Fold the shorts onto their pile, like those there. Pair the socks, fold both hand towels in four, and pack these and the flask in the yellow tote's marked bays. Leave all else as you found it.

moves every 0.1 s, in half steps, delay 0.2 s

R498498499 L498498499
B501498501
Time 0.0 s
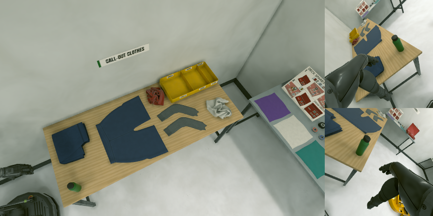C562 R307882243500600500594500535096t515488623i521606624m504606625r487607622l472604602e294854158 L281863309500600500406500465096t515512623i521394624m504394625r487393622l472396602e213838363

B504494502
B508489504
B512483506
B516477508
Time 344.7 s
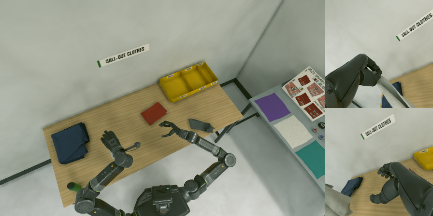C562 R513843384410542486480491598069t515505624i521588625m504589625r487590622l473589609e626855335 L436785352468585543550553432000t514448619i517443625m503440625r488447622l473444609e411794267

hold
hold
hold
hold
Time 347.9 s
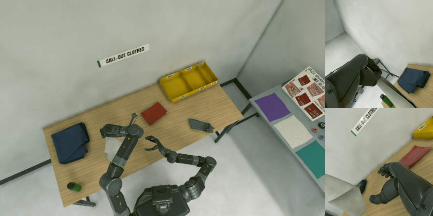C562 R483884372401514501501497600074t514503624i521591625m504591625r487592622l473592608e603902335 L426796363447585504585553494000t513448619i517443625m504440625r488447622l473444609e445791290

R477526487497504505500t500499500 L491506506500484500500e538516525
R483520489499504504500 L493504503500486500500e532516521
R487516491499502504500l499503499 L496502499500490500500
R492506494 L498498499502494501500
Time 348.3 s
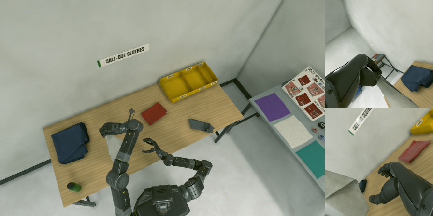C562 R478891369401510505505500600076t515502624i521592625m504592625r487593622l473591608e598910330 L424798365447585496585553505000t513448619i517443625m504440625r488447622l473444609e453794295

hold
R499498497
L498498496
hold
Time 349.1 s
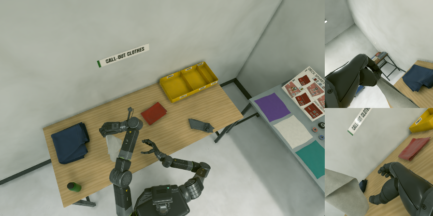C562 R477892369400509505505500600076t515502624i521592625m504592625r487593622l472594607e596912329 L424798365447585496584553508000t513448619i517443625m504440625r488447622l473444609e454795296

hold
hold
hold
hold
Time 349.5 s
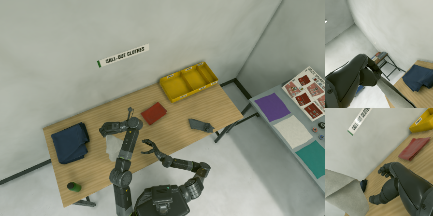C562 R477892369400509505505500600076t515502624i521592625m504592625r487593622l472594607e597912329 L424798365447585496584553508000t513448619i517443625m504440625r488447622l473444609e454795296

hold
hold
hold
hold
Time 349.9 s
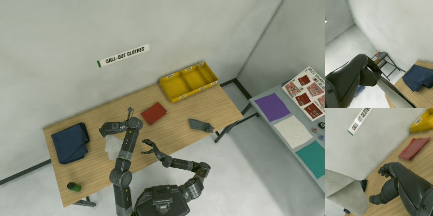C562 R477892369400509505505500600076t515502624i521592625m504592625r487593622l472594607e597912329 L424798365447585496584553508000t513448619i517443625m504440625r488447622l473444609e454795296

hold
hold
hold
hold
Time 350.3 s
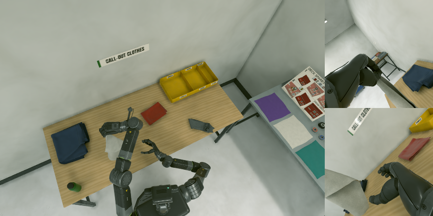C562 R477892369400509505505500600076t515502624i521592625m504592625r487593622l472594607e597912329 L424798365447585496584553508000t513448619i517443625m504440625r488447622l473444609e454795296

hold
hold
hold
hold
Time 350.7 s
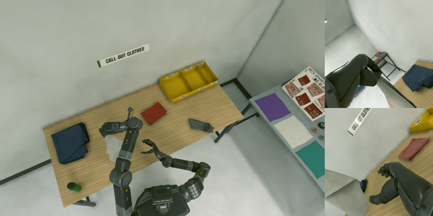C562 R477892369400509505505500600076t515502624i521592625m504592625r487593622l472594607e597912329 L424798365447585496584553508000t513448619i517443625m504440625r488447622l473444609e454795296

hold
hold
hold
hold
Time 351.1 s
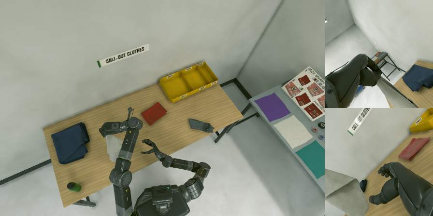C562 R477892369400509505505500600076t515502624i521592625m504592625r487593622l472594607e597912329 L424798365447585496584553508000t513448619i517443625m504440625r488447622l473444609e454795296

hold
hold
hold
hold
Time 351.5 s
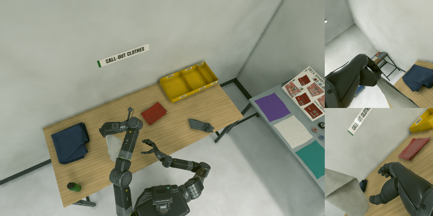C562 R477892369400509505505500600076t515502624i521592625m504592625r487593622l472594607e597912329 L424798365447585496584553508000t513448619i517443625m504440625r488447622l473444609e454795296

hold
hold
hold
hold
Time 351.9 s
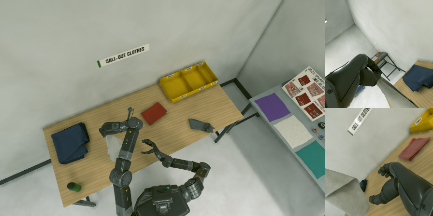C562 R477892369400509505505500600076t515502624i521592625m504592625r487593622l472594607e597912329 L424798365447585496584553508000t513448619i517443625m504440625r488447622l473444609e454795296

hold
hold
hold
hold
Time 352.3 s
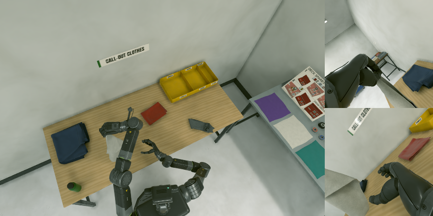C562 R477892369400509505505500600076t515502624i521592625m504592625r487593622l472594607e597912329 L424798365447585496584553508000t513448619i517443625m504440625r488447622l473444609e454795296

hold
hold
hold
hold
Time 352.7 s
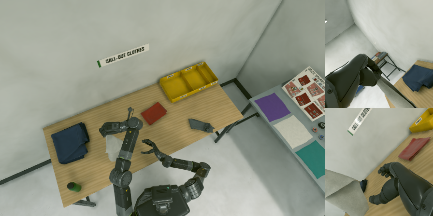C562 R477892369400509505505500600076t515502624i521592625m504592625r487593622l472594607e597912329 L424798365447585496584553508000t513448619i517443625m504440625r488447622l473444609e454795296

hold
hold
hold
hold
